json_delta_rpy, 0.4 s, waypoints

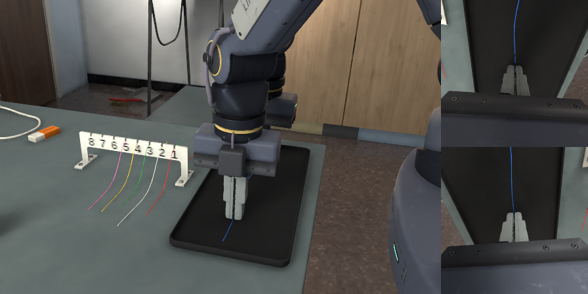R 407 -96 866, 0 0 -100, 100 -4 0, 2. L 406 77 866, 0 0 -100, -100 -4 0, 2. Base. Camera 287 592 1215, 24 -87 -43, -96 -28 2

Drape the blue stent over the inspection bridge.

{"right": {"position": {"x": 0.0, "y": 0.0, "z": 10.3}, "grip": 0.05}, "left": {"position": {"x": 0.0, "y": 0.0, "z": 10.3}, "rotation": {"roll": 0.0, "pitch": -0.1, "yaw": 0.0}, "grip": 0.05}, "base": {"forward": 0.2, "left": -0.2, "turn_left": 0.0}}
